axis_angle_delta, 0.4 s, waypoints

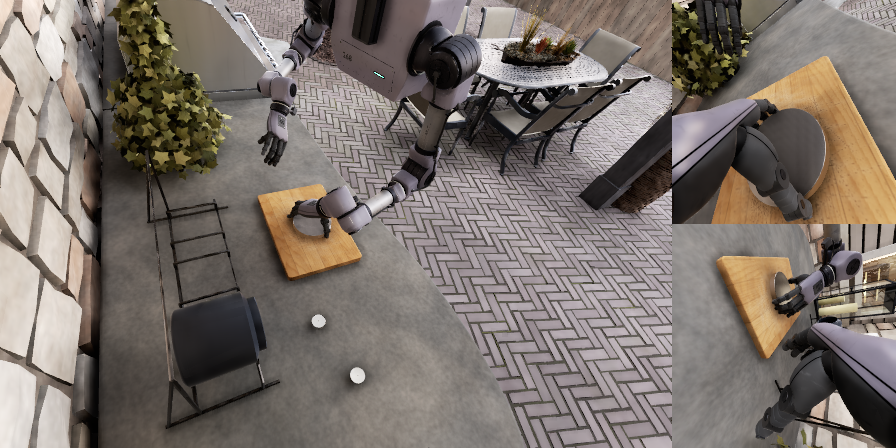R 264 -210 1050, 57 -20 -80, 25 97 -6, 96, tips 15 -13 123, 26 106 124, 5 106 125, -16 106 122, -40 102 103. L 288 86 949, 0 5 -100, 0 100 5, 96, tips 15 16 120, 28 -123 112, 5 -122 115, -17 -117 115, -42 -111 97. Base. Camera 806 562 1766, -53 -40 -75, -71 68 15

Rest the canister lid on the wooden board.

right position: 0.0 0.0 0.0; thumb: 0.0 0.0 0.0; index: 0.0 0.0 0.0; middle: 0.0 0.0 0.0; ring: 0.0 0.0 0.0; little: 0.0 0.0 0.0
left position: 0.0 0.0 0.1; rotation: 0.98 0.21 0.05 0.7; thumb: 0.0 0.2 0.1; index: 0.0 -0.2 -0.1; middle: 0.0 -0.2 -0.1; ring: 0.0 -0.2 -0.2; little: 0.0 -0.2 -0.1
